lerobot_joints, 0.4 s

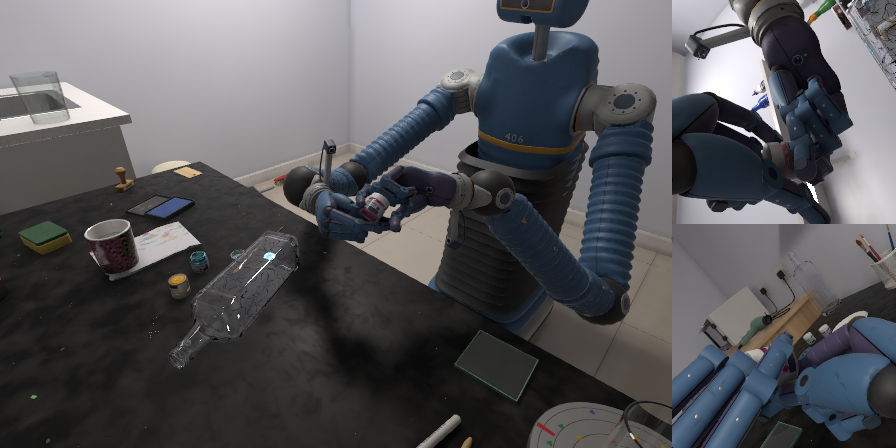R joints 77 13 -40 72 110 -45 29, 924 126 157, -38 92 -5, 92 38 8, 0, tips 15 40 143, 15 51 141, 6 38 66, -10 36 57. L joints 58 18 -21 107 24 -35 -67, 950 130 188, 99 15 3, -14 95 -27, 31, tips 16 -9 144, 16 -76 142, 6 -34 81, -9 -32 70. Torso joints 135. Camera 1340 444 459, -59 -63 -50, -72 69 -1
{"right_j1.pos": 77.0, "right_j2.pos": 13.3, "right_j3.pos": -40.2, "right_j4.pos": 71.9, "right_j5.pos": 110.3, "right_j6.pos": -45.4, "right_j7.pos": 28.8, "right_grip.pos": 0, "right_thumb_x.pos": 15.1, "right_thumb_y.pos": 40.2, "right_thumb_z.pos": 143.3, "right_index_x.pos": 15.2, "right_index_y.pos": 51.1, "right_index_z.pos": 141.4, "right_middle_x.pos": 6.2, "right_middle_y.pos": 38.0, "right_middle_z.pos": 66.2, "right_ring_x.pos": -9.6, "right_ring_y.pos": 35.6, "right_ring_z.pos": 57.3, "left_j1.pos": 57.7, "left_j2.pos": 17.5, "left_j3.pos": -21.5, "left_j4.pos": 106.9, "left_j5.pos": 24.0, "left_j6.pos": -35.5, "left_j7.pos": -67.1, "left_grip.pos": 26, "left_thumb_x.pos": 16.2, "left_thumb_y.pos": -9.3, "left_thumb_z.pos": 144.3, "left_index_x.pos": 15.7, "left_index_y.pos": -76.2, "left_index_z.pos": 142.2, "left_middle_x.pos": 6.3, "left_middle_y.pos": -33.9, "left_middle_z.pos": 80.7, "left_ring_x.pos": -8.8, "left_ring_y.pos": -31.6, "left_ring_z.pos": 70.1, "t1.pos": 135.3}

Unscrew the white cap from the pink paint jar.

{"right_j1.pos": 77.0, "right_j2.pos": 13.3, "right_j3.pos": -40.2, "right_j4.pos": 71.8, "right_j5.pos": 110.3, "right_j6.pos": -45.5, "right_j7.pos": 28.7, "right_grip.pos": 0, "right_thumb_x.pos": 16.2, "right_thumb_y.pos": 49.6, "right_thumb_z.pos": 141.3, "right_index_x.pos": 16.6, "right_index_y.pos": 44.1, "right_index_z.pos": 138.4, "right_middle_x.pos": 7.2, "right_middle_y.pos": 37.0, "right_middle_z.pos": 65.2, "right_ring_x.pos": -9.6, "right_ring_y.pos": 36.6, "right_ring_z.pos": 57.3, "left_j1.pos": 59.0, "left_j2.pos": 19.2, "left_j3.pos": -23.0, "left_j4.pos": 107.1, "left_j5.pos": 24.7, "left_j6.pos": -37.5, "left_j7.pos": -68.1, "left_grip.pos": 26, "left_thumb_x.pos": 14.9, "left_thumb_y.pos": -9.6, "left_thumb_z.pos": 143.4, "left_index_x.pos": 15.4, "left_index_y.pos": -71.8, "left_index_z.pos": 141.5, "left_middle_x.pos": 6.6, "left_middle_y.pos": -34.2, "left_middle_z.pos": 81.0, "left_ring_x.pos": -8.8, "left_ring_y.pos": -31.9, "left_ring_z.pos": 69.5, "t1.pos": 135.4}
